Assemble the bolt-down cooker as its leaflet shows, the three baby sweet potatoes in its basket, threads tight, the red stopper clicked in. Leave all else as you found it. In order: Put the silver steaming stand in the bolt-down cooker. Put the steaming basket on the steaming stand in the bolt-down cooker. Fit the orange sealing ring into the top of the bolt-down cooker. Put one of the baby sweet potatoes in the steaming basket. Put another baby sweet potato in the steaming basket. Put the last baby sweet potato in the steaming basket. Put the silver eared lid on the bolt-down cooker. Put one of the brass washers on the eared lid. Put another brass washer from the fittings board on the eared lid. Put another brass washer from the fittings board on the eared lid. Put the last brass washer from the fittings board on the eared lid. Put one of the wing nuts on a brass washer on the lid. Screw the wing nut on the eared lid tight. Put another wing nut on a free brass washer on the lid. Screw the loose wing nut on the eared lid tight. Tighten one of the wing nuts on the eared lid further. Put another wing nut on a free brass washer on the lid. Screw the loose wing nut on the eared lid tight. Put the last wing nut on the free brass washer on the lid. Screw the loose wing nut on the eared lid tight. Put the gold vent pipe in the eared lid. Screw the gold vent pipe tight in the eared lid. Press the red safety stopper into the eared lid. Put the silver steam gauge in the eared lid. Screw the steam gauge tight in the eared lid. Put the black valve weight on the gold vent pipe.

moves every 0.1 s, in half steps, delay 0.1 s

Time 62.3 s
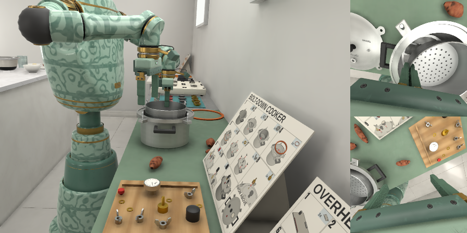C516 R478552459500600500474500403110e413500428 L491579549499600497501497400003e491532622

L498556500
L498544500498502500500
L500528500
L500516500
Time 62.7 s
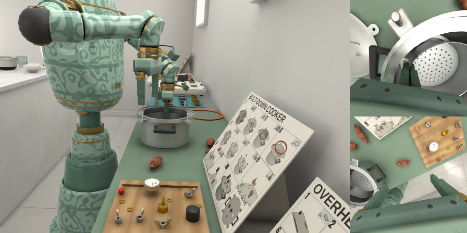C516 R478552459500600500474500403110e413500428 L491592549499600497501497400003e485539623

hold
L498504502502500500514
L498502502502500500507
hold
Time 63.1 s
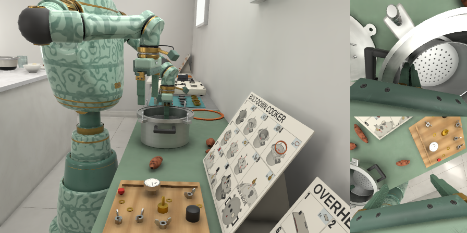C516 R478552459500600500474500403110e413500428 L491594549500600496501496400012e484540623

hold
L500500500
hold
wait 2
L498480502
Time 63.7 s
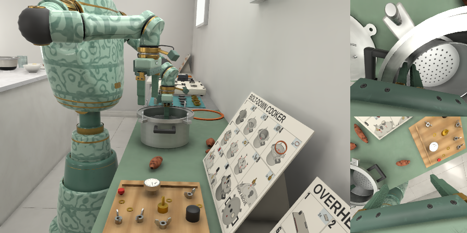C516 R478552459500600500474500403110e413500428 L491595549499600496501496400010e484540623

L500464502
L500460500
L500460500
L500440502
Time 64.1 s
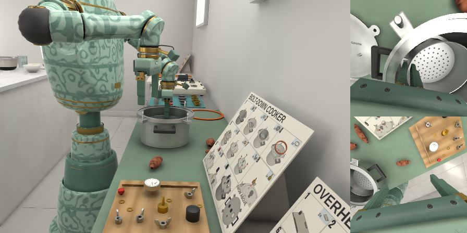C516 R478552459500600500474500403110e413500428 L491589549500600496501496400010e487537623

L503422510500498502505
L515434547500490502500e523460542
L528456587502482500500e509470580
L535482613502478500500e491478604
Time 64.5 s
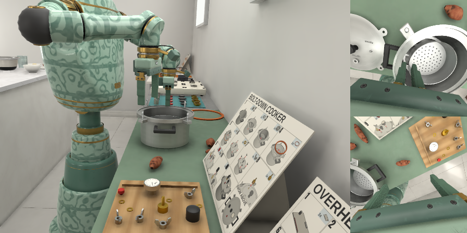C516 R478552459500600500474500403110e413500428 L492576551499600496502496400015e492529627

L535504619502476502504e474486610
L538518623502476502500e462490609
L538524621502476502503e455490602
L537524619502476500500
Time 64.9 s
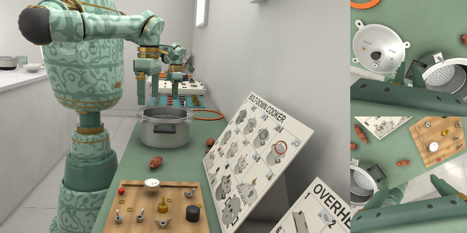C516 R478552459500600500474500403110e413500428 L501574579500600497521497402019e487526651

L537524619502476500503
L538526623502476500500
L538526623502476500503
L538524621502476500500
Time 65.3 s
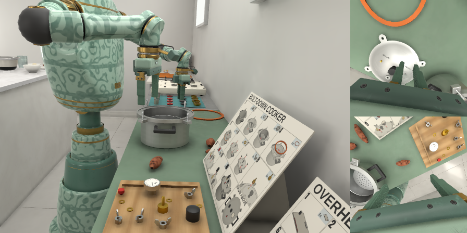C516 R478552459500600500474500403110e413500428 L510580605500600498539498408025e476521670

L535524619502476500504
L538524621502476500500
L537524619500476500503
L536524621502476498500
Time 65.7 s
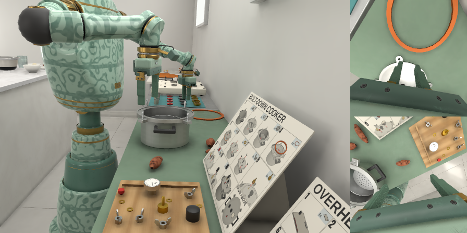C516 R478552459500600500474500403110e413500428 L518586631500600499555499417032e468515681

L535522617502478498500
L529518597502480500500
L522514574502484500500
L513508541
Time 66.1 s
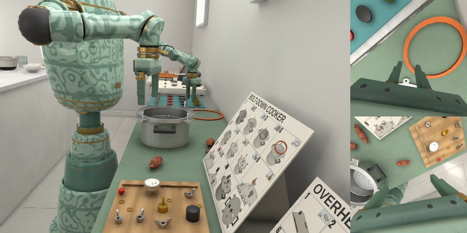C516 R478552459500600500474500403110e413500428 L526591656500600499569500427035e464512685

L503502512500498500505
L500500498
L500500498500500498497
L500500498
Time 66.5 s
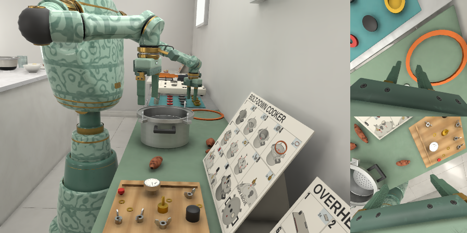C516 R478552459500600500474500403110e413500428 L528592662499600499571500430040e464512684

hold
hold
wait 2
L498524500
L496550502
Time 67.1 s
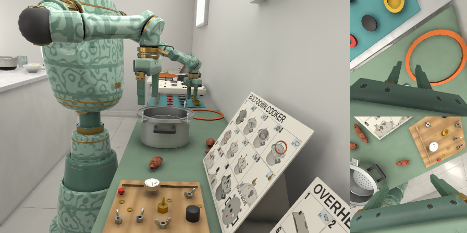C516 R478552459500600500474500403110e413500428 L528592661500600499571499430037e464512685

L496560502
L498558500502500500500
L498554500
L498544500
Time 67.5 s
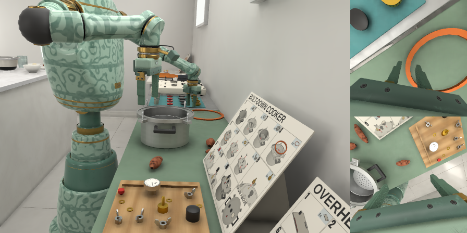C516 R478552459500600500474500403110e413500428 L528603662500600499571500430037e465518681

L500526500
hold
hold
L498498500500500500464
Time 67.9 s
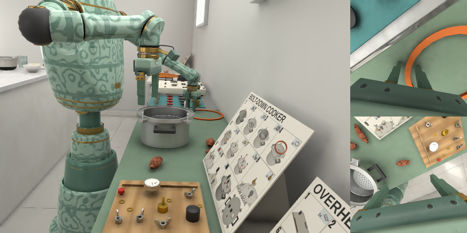C516 R478552459500600500474500403110e413500428 L528611662500600500571500430037e466522678

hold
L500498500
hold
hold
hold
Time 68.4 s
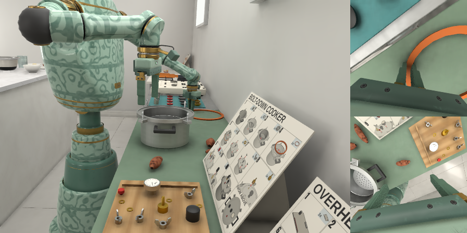C516 R478552459500600500474500403110e413500428 L528611662500600500571500430012e466522679

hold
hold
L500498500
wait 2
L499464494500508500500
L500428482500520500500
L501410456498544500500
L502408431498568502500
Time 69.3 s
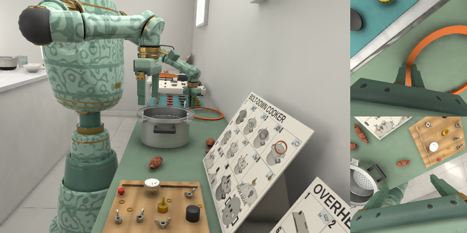C516 R478552459500600500474500403110e413500428 L528603660500600501566500425015e465518681

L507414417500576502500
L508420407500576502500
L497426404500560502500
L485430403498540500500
